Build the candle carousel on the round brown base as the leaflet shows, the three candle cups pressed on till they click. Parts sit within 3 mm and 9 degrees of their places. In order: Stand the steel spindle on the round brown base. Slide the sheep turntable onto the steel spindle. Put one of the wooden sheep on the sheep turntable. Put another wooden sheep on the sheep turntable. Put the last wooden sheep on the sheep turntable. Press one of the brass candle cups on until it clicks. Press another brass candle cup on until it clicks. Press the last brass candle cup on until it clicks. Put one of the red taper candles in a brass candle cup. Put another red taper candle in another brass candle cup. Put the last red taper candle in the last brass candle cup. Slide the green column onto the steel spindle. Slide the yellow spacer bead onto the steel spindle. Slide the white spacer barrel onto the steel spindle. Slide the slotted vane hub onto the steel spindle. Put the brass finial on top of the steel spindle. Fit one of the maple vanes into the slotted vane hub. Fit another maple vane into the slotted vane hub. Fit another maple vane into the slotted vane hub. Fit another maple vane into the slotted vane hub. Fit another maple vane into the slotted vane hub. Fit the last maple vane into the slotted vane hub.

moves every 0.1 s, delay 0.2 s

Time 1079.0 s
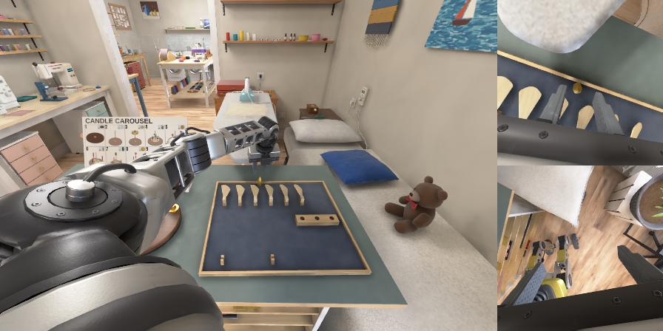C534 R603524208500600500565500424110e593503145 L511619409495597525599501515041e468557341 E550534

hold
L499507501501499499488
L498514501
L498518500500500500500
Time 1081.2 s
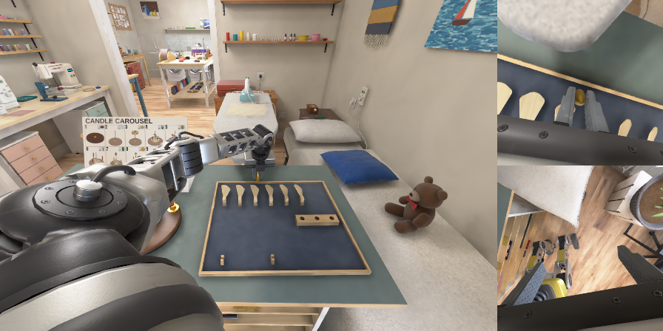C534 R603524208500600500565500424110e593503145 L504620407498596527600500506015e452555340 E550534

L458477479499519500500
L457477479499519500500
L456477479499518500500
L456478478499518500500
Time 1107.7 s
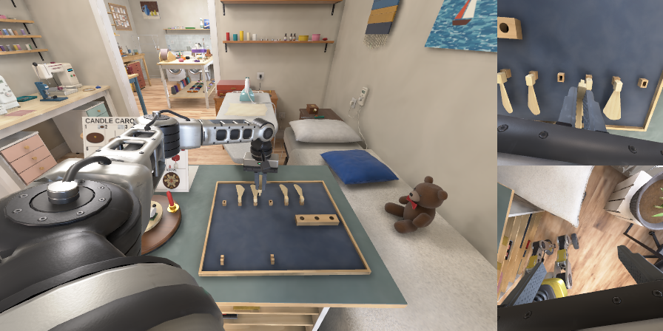C534 R603524208500600500565500424110e593503145 L506612380501600495402502520011e445544341 E550534

L460478490500518501500
L461478490501518501500
L461478490501518500500
L460478490500518500500
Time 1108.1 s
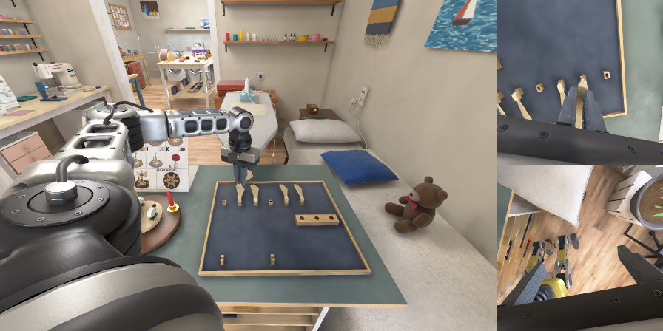C534 R603524208500600500565500424110e593503145 L488602375499600497411500546011e429538334 E550534

L460477490500518500500
L461477490500518500500
L461478490500518500500
L461478490500518500500e475494474
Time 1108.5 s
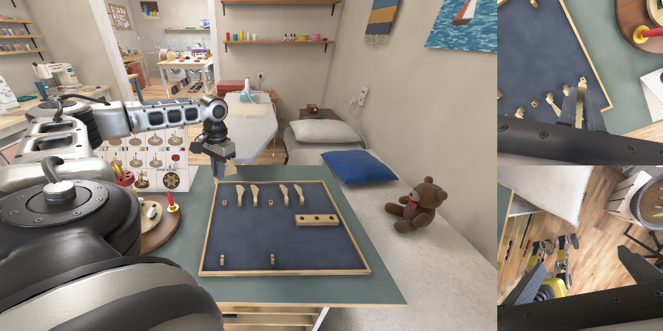C534 R603524208500600500565500424110e593503145 L471593371498600498427500568011e416533324 E550534

L461477490500518500500e477496473
L460478490500518500500e480497474
L460478490499518500500
L461478489499519499500
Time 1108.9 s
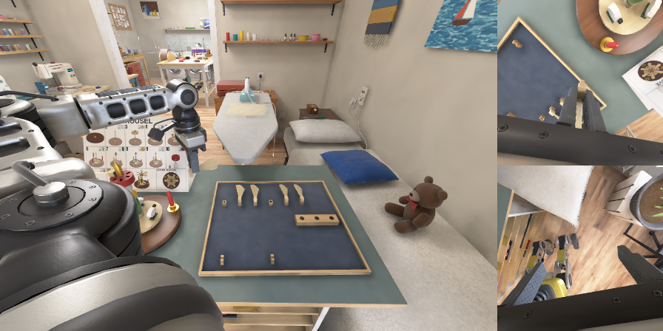C534 R603524208500600500565500424110e593503145 L455583366499600499448500585011e406531312 E550534

L461478489499519499500
L461478490499518500500
L461478490499518500500e490489476
L461478489499518499500e492478474
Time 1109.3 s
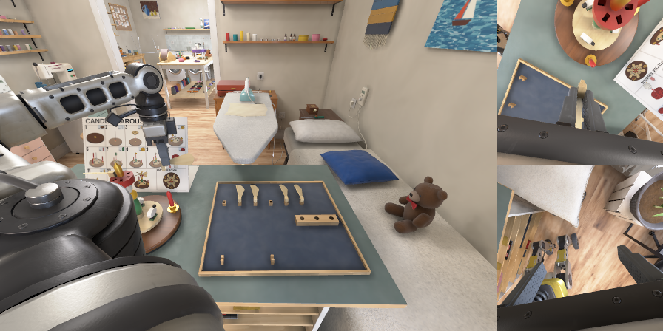C534 R603525208500600500565500424110e593503145 L438573361500600499473501596011e399530301 E550534

L463480490499517499500e495472475
L471489493499514500500e497482482
L480501495499509500500e498494490
L490513497499505500500
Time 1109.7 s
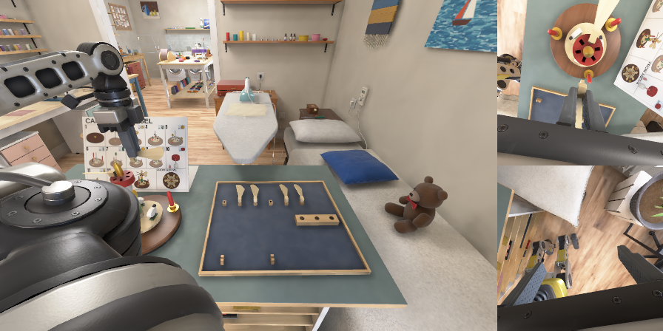C534 R603524208500600500565500424110e593503145 L421565357500600497498503600011e397521291 E550534

L497521499
L500523500
L500520500
L500512500
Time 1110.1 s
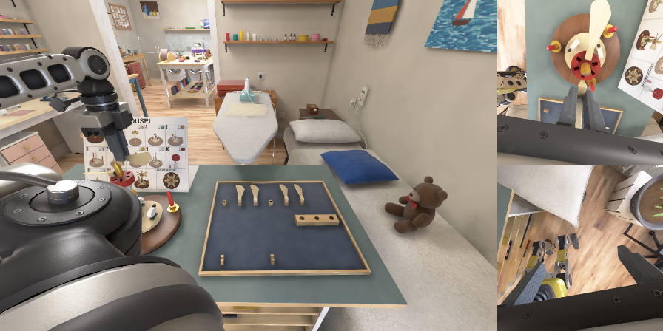C534 R603524208500600500565500424110e593503145 L418571356500600496505504600011e396522289 E550534

hold
hold
L500500500
hold
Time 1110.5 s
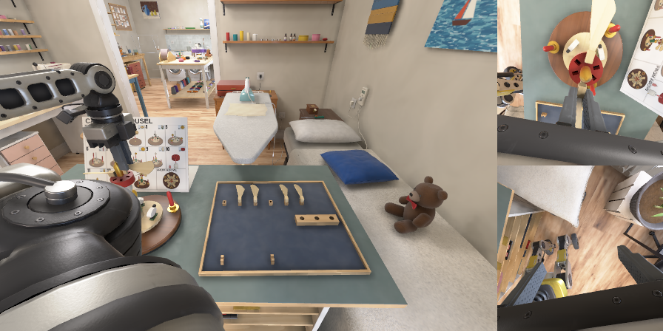C534 R603524208500600500565500424110e593503145 L418575356500600496505504600011e396522289 E550534

L500502501501500500500
L501505501
L501506500501500500500
L500506500
L499506500
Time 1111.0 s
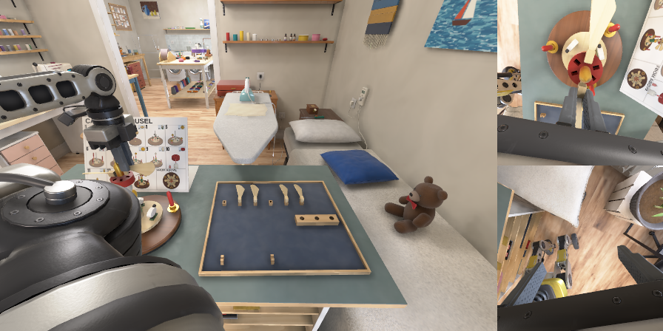C534 R603524208500600500565500424110e593503145 L418577356500600497505503600011e396522289 E550534

L500507500
L500505500
hold
hold
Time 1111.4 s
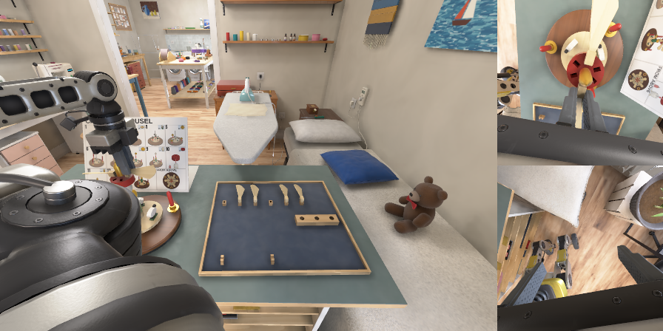C534 R603524208500600500565500424110e593503145 L418579356500600498505502600011e396523289 E550534

L500502500
L500504500
L500505500
L501505500500500500514
hold
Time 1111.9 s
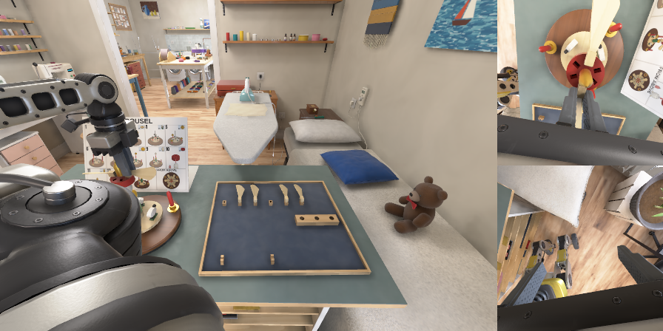C534 R603524208500600500565500424110e593503145 L418580356500600498505502600011e396523289 E550534

L500501500
hold
hold
hold
L500485500
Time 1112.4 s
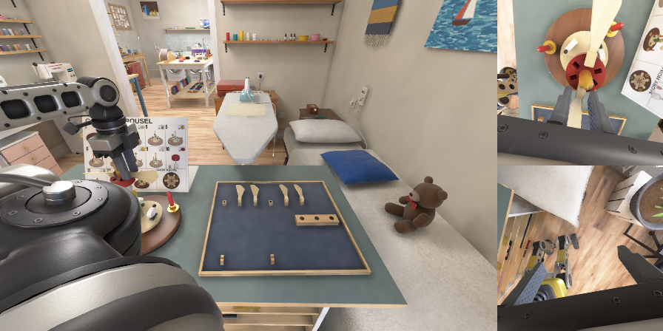C534 R603524208500600500565500424110e593503145 L418581356500600498505502600025e396523289 E550534

L503472501500498500503
L513477505500492501500
L523491509500485501500
L529500511500482501500
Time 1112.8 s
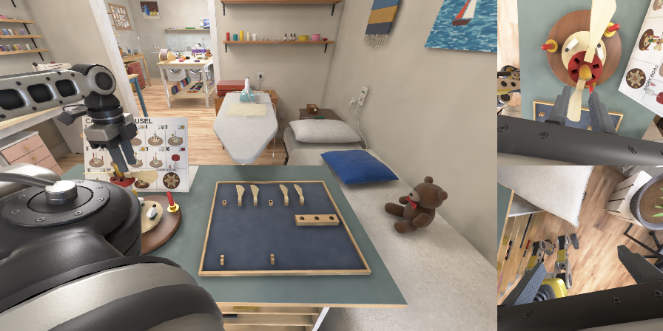C534 R603524208500600500565500424110e593503145 L420573357500600498500502600028e397521290 E550534

L529504510501481501505
L529505510501481501500e507505520
L529506511501481500500
L530510511501481500500
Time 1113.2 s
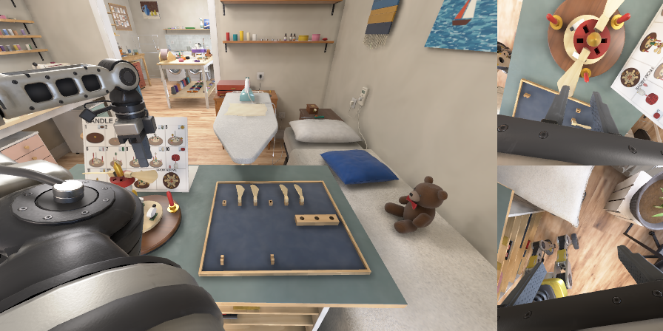C534 R603524208500600500565500424110e593503145 L432574362498600498472501596033e399522299 E550534

L529514510500481501503
L529517510500481501500
L529521511500481500500
L529525511500481500500
